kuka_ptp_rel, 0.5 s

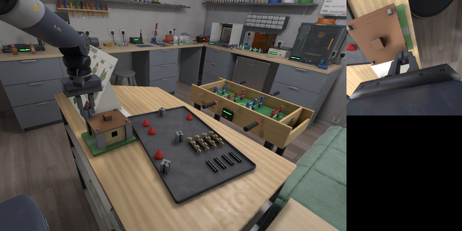R joints -49 34 84 0 62 -42, 364 347 109, 0 0 -100, -100 0 0, 23. Torso joints 444. Base. Camera 238 -267 429, 56 66 -50, 78 -62 6

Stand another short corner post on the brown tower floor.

PTP_REL {A1 0.03, A2 0.14, A3 -0.17, A4 -0.02, A5 0.07, A6 -0.03}
GRIP(35.3)
